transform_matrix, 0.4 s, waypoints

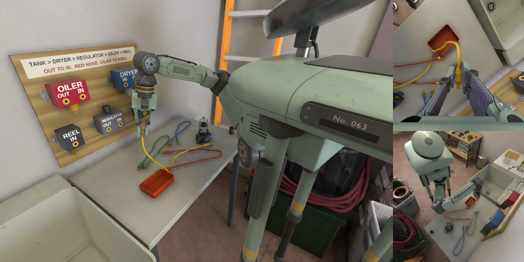R 559 260 227, 3 20 -98, 38 91 19, 13. Base. Camera -76 476 577, 70 -52 -49, -60 -80 -1
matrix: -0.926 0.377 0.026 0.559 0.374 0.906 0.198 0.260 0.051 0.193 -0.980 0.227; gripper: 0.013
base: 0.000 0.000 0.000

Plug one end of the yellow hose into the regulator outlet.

matrix: -0.985 -0.166 0.042 0.655 -0.149 0.954 0.261 0.302 -0.084 0.251 -0.964 0.192; gripper: 0.000
